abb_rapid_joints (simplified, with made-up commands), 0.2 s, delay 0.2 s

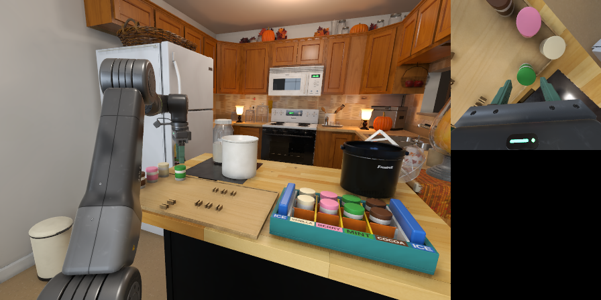R joints -60 42 48 0 90 74, 423 499 101, 0 1 -100, 24 97 0, 60. Torso joints 357. Base. Camera 66 -331 337, 56 80 -22, 82 -57 2
MoveAbsJ [-59.8,42.0,48.0,0.4,89.8,73.7], v10, fine, tool0;
g_MoveTo 60.3;
Set_torso [357.3];
Set_base [0.0,0.0,0.0];

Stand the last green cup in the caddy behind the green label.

MoveAbsJ [-59.9,42.9,50.9,0.4,86.0,73.7], v150, fine, tool0;
Set_base [0.0,-0.1,0.0];
